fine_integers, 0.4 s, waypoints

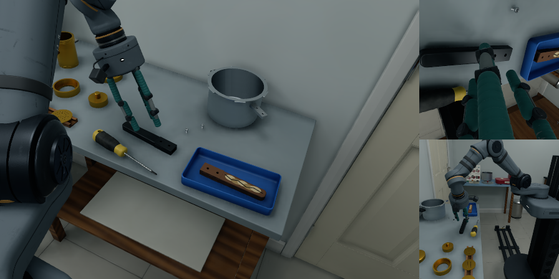R 567 96 69, -5 -44 -90, 75 -61 26, 52. Base. Camera 66 -242 592, 68 23 -69, 41 -91 10
56691,9609,6872,24989,11035,-3183,5212,0,0,0

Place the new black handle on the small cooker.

56808,10458,6792,24131,12256,-3678,5215,2,-4,0
